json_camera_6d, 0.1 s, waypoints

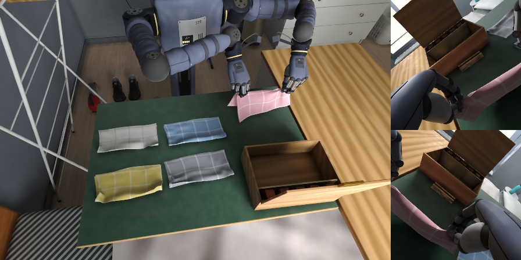R 191 -157 920, 11 58 81, 25 77 -59, 0, tips 17 45 122, 23 54 124, 6 55 124, -10 43 56, -22 42 51. L 374 -174 933, -11 60 79, -1 -80 60, 0, tips 16 -43 122, 23 -57 124, 6 -56 124, -10 -43 56, -22 -42 51. Base. Camera 799, 0 -58 -82
{"right": {"position": [0.191, -0.157, 0.920], "rotation": [0.961, -0.269, 0.065, 0.255, 0.770, -0.585], "gripper": 0.000, "thumb": [0.017, 0.045, 0.122], "index": [0.023, 0.054, 0.124], "middle": [0.006, 0.055, 0.124], "ring": [-0.010, 0.043, 0.056], "little": [-0.022, 0.042, 0.051]}, "left": {"position": [0.374, -0.174, 0.933], "rotation": [-0.994, -0.053, -0.092, -0.013, -0.799, 0.601], "gripper": 0.000, "thumb": [0.016, -0.043, 0.122], "index": [0.023, -0.057, 0.124], "middle": [0.006, -0.056, 0.124], "ring": [-0.010, -0.043, 0.056], "little": [-0.022, -0.042, 0.051]}, "base": [0.000, 0.000, 0.000]}

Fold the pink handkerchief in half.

{"right": {"position": [0.192, -0.159, 0.916], "rotation": [0.961, -0.269, 0.065, 0.255, 0.769, -0.586], "gripper": 0.000, "thumb": [0.017, 0.056, 0.117], "index": [0.022, 0.049, 0.122], "middle": [0.006, 0.048, 0.121], "ring": [-0.010, 0.042, 0.056], "little": [-0.021, 0.042, 0.051]}, "left": {"position": [0.374, -0.178, 0.930], "rotation": [-0.994, -0.054, -0.098, -0.014, -0.806, 0.592], "gripper": 0.000, "thumb": [0.016, -0.046, 0.121], "index": [0.023, -0.056, 0.123], "middle": [0.006, -0.055, 0.123], "ring": [-0.010, -0.043, 0.055], "little": [-0.021, -0.041, 0.051]}, "base": [0.001, 0.000, 0.000]}
